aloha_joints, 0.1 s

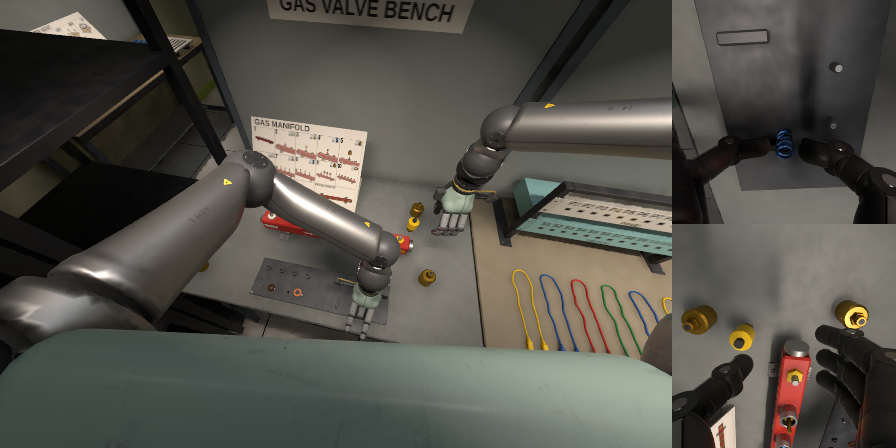R joints 110 45 -130 103 -62 8 -35, 517 -291 178, -1 1 -100, -100 -2 1, 55, tips 0 -37 144, 23 35 146, 0 36 147, -23 36 147. L joints 76 -7 -118 97 -65 -18 -4, 315 -78 21, 0 -1 -100, 95 -30 0, 22, tips 0 21 129, 23 -98 133, 0 -19 130, -23 -103 129. Torso joints 893. Base. Head 2 57. Camera 126 1 746, 54 2 -84, 4 -100 0
[1.324, -0.118, -2.060, 1.698, -1.137, -0.307, -0.067, 0.17, 0.000, 0.021, 0.129, 0.023, -0.098, 0.133, 0.000, -0.019, 0.130, -0.023, -0.103, 0.129, 1.912, 0.779, -2.266, 1.802, -1.076, 0.142, -0.615, 0.44, 0.000, -0.037, 0.144, 0.023, 0.035, 0.146, 0.000, 0.036, 0.147, -0.023, 0.036, 0.147, 0.893, 0.000, 0.000, 0.000, 0.043, 0.995]

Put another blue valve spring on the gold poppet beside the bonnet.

[1.319, -0.118, -2.063, 1.692, -1.132, -0.310, -0.072, 0.17, 0.000, 0.021, 0.129, 0.023, -0.102, 0.130, 0.000, -0.019, 0.130, -0.023, -0.102, 0.129, 1.912, 0.779, -2.267, 1.802, -1.076, 0.142, -0.615, 0.44, 0.000, -0.038, 0.144, 0.023, 0.035, 0.146, 0.000, 0.037, 0.147, -0.023, 0.036, 0.147, 0.893, 0.000, 0.000, 0.000, 0.044, 0.995]
